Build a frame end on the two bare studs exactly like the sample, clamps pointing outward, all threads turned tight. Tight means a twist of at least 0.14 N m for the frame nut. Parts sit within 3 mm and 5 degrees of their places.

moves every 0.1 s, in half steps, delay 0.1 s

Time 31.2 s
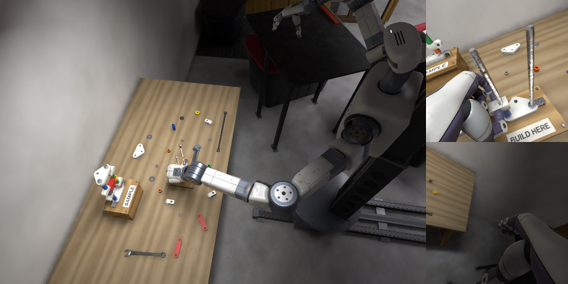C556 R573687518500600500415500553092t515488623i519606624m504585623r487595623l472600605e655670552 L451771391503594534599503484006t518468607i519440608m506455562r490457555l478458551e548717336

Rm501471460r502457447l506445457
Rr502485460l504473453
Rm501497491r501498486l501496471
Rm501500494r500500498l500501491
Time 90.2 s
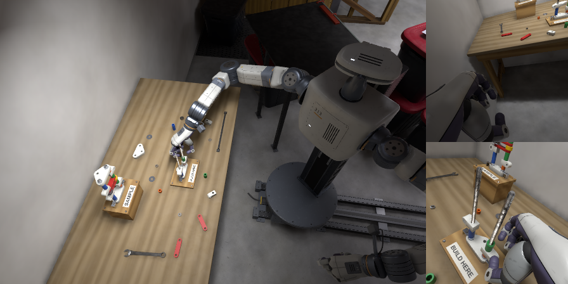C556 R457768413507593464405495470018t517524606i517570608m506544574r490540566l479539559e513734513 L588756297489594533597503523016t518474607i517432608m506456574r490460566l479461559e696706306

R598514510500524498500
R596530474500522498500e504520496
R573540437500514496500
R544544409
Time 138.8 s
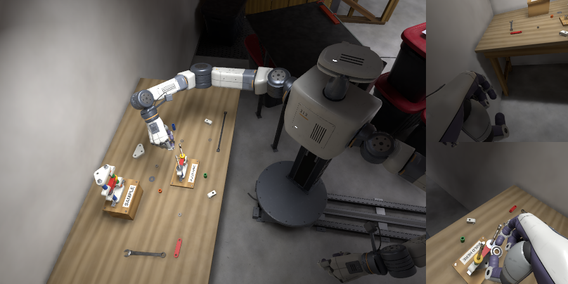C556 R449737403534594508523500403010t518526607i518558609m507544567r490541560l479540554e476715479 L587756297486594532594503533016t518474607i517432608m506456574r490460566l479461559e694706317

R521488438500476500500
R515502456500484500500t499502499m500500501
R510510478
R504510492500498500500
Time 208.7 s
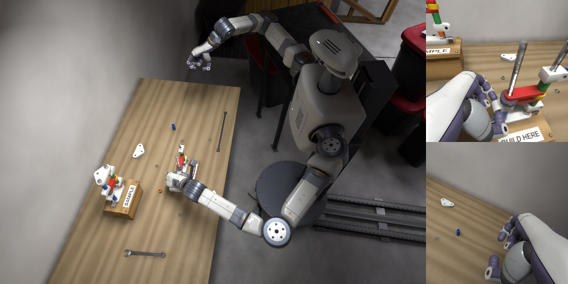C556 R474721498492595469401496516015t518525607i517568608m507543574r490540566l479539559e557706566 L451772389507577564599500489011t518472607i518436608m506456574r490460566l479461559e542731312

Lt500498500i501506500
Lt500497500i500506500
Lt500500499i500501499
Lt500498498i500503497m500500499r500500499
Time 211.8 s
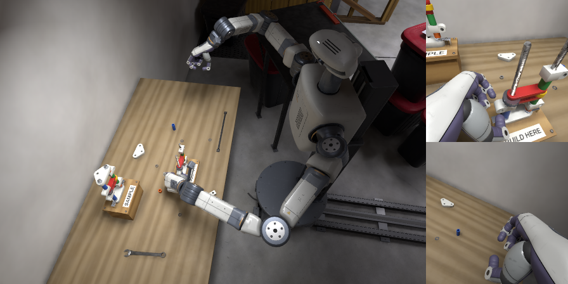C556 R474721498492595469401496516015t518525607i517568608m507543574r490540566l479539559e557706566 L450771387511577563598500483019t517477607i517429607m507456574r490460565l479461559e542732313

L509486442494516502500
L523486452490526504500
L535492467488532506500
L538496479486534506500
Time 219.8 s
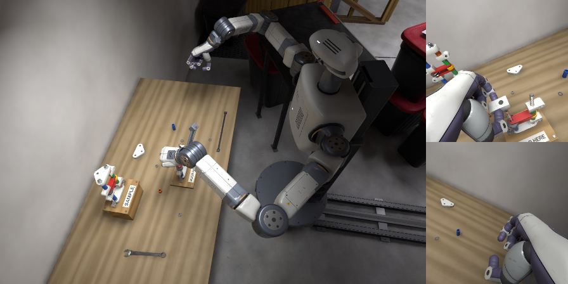C556 R474721498492595469401496516015t518525607i517568608m507543574r490540566l479539559e557706566 L451738391503594533598503483006t518468606i519440608m507455563r490458556l478458551e534713316

L500508500
L500508500
L500506500
hold
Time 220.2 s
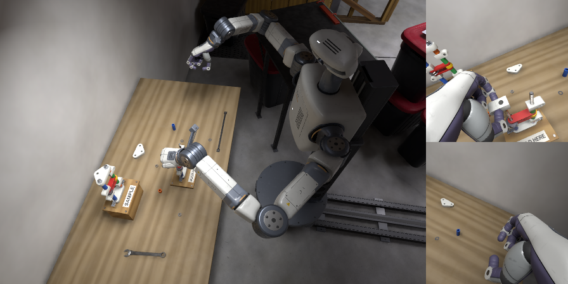C556 R474721498492595469401496516015t518525607i517568608m507543574r490540566l479539559e557706566 L451740391503594533598503483006t518468606i519440608m507455563r490458556l478458551e534714316

hold
hold
L500508500500502500500
L500520500
L500538500
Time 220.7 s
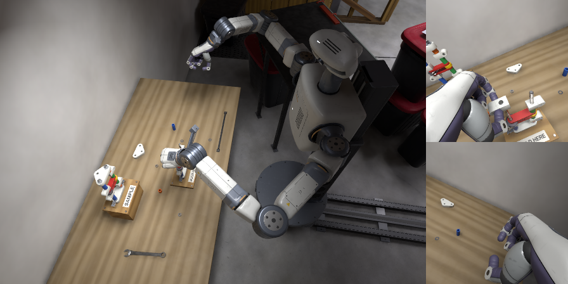C556 R474721498492595469401496516015t518525607i517568608m507543574r490540566l479539559e557706566 L451742391503594533598503482006t518468606i519440608m507455563r490458556l478458551e534715316

L500552500
L500562502e506518496
L500566500500502500500
L500558500
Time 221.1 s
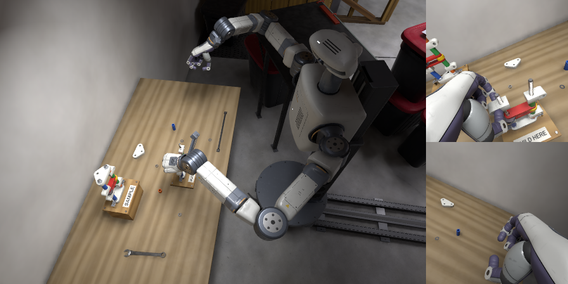C556 R474721498492595469401496516015t518525607i517568608m507543574r490540566l479539559e557706566 L451752391503594533598503482006t518468606i519440608m507455563r490458556l478458551e535718315

L500546500
L500528500
L500514500
hold
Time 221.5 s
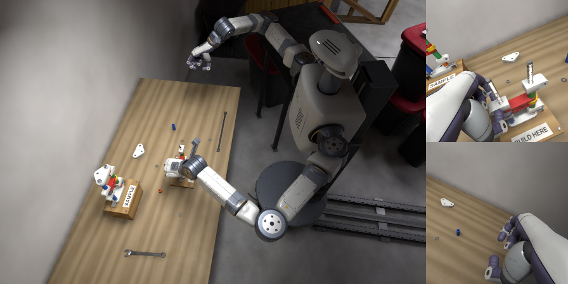C556 R474721498492595469401496516015t518525607i517568608m507543574r490540566l479539559e557707566 L451760391504594533598503481006t518468606i519440608m507455563r490458556l478458551e536722315

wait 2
Lt500495498i501507497r500499500
Lt500498499i500502499
Lt500501500i500499500r500501500
Lt500504501i500497500r500501500
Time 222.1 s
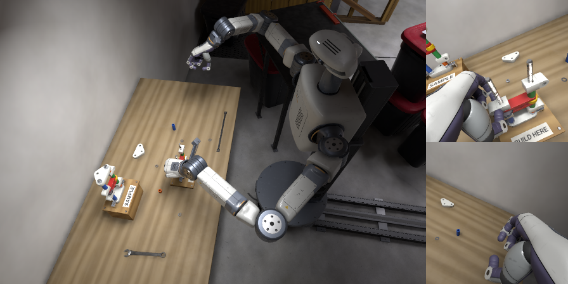C556 R474721498492595469401496516015t518525607i517568608m507543574r490540566l479539559e557707566 L451760391504594533598503481006t518468607i519439608m507455563r490457556l478458551e536722315

Lt500506501i500495500
Lt499509501i499491499m500501505r500501504l500501504
Lt499505500i498493500m500501506l500501503
Lt499502499m500500506r500501507l501502506
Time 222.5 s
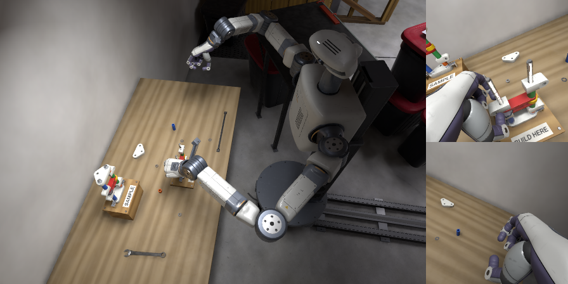C556 R474721498492595469401496516015t518525607i517568608m507543574r490540566l479539559e557707566 L451760391504594533598503481017t518476608i518432608m507456565r490459558l478459553e536722315

Li499500500m499500506l500500503
Lt500499499m499500506r500500504l500500503
Ll500500502
Lm500500502r500500502
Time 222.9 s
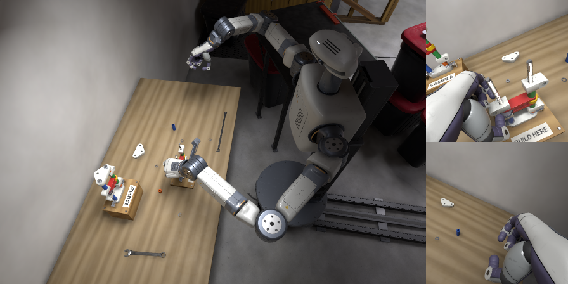C556 R474721498492595469401496516015t518525607i517568608m507543574r490540566l479539559e557707566 L451760391504594533598503481018t517476607i517430608m506456573r490459564l478460557e536722315

hold
L500494496l500500501
L498486490
L494476476
L485474462500502500500l501501501
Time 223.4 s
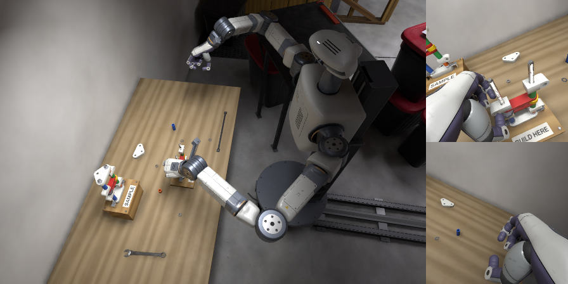C556 R474721498492595469401496516015t518525607i517568608m507543574r490540566l479539559e557707566 L451758390504594533598503481018t517476606i517430608m506456574r490459566l478460559e536721315

L469496451496506502500
L453528449492512504500
L445554453492514504500
L443562459492514504500
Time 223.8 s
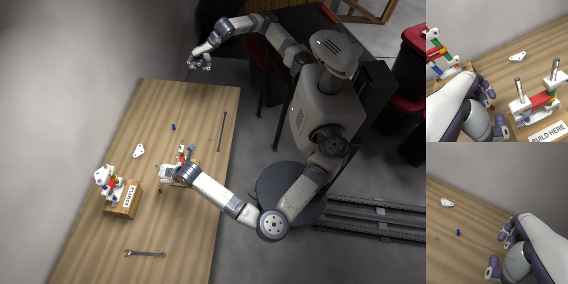C556 R474721498492595469401496516015t518525607i517568608m507543574r490540566l479539559e557707566 L445758381504595531597504477018t517476606i517430608m506456574r490460566l479461560e536721315

L449566469492512504500
L458564479494510504500
L470558489496506504500e480522528
L478548498e486514522
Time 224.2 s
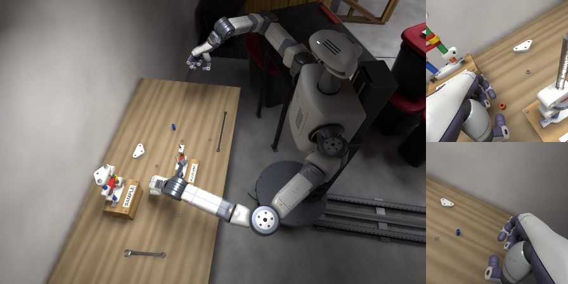C556 R474721498492595469401496516015t518525607i517568608m507543574r490540566l479539559e557706566 L434772374504597526594505467018t517476606i517430608m506456574r490460566l479461560e531728323

L486532502
L494520502
L498508500498500500500
L500504500
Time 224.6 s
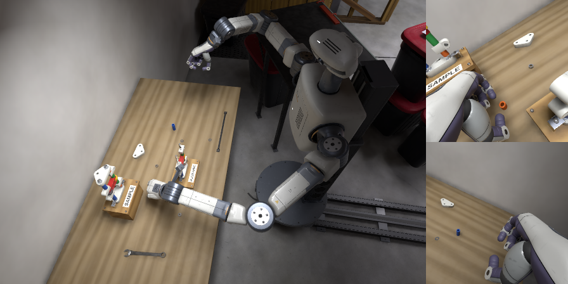C556 R474721498492595469401496516015t518525607i517568608m507543574r490540566l479539559e557706566 L432778374503597525594505467018t517476606i517430608m506456574r490460566l479461560e529729325

hold
hold
L494508504
L486518508
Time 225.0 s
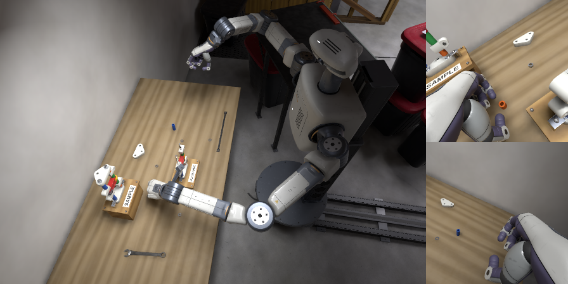C556 R474721498492595469401496516015t518525607i517568608m507543574r490540566l479539559e557706566 L432779374503597524594505467018t517476606i517430608m506456574r490460566l479461560e529729325

L480534512
L478544514
L482548510
L488542506
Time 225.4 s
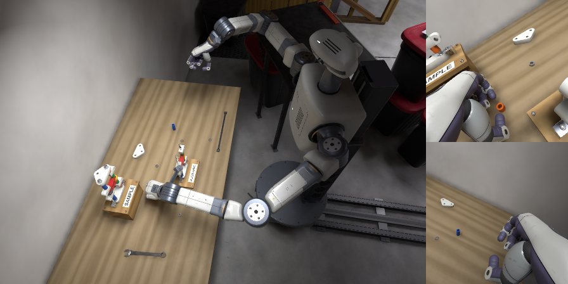C556 R474721498492595469401496516015t518525607i517568608m507543574r490540566l479539559e557706566 L428785376504597525594505467018t517476606i517430608m506456574r490460566l479461560e527732330

L494528502
L498514502
L500506500
hold
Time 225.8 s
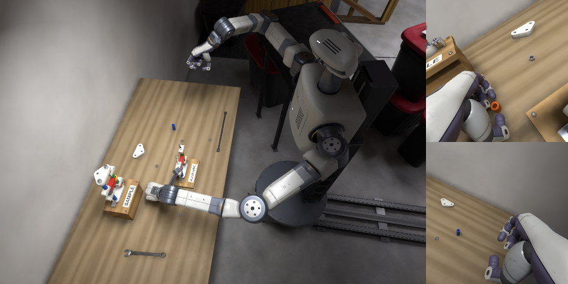C556 R474721498492595469401496516015t518525607i517568608m507543574r490540566l479539559e557706566 L427791377503597525594505467018t517476606i517430608m506456574r490460566l479461560e525735334

hold
hold
Lt501495500i501505500
hold
Lt500496500i501505500
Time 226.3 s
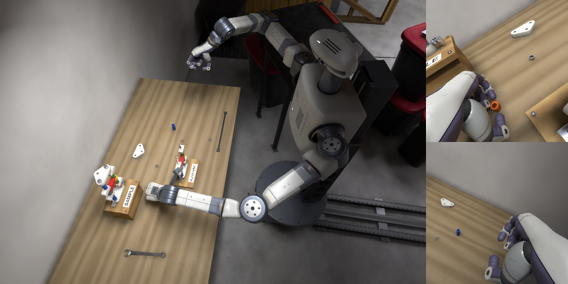C556 R474721498492595469401496516015t518525607i517568608m507543574r490540566l479539559e557706566 L427791377503597525594505467014t518474606i517433608m506456574r490460566l479461560e525735334

Lt500498500i501505500
Li500505500
Lt499503500i500505500
Li500505500
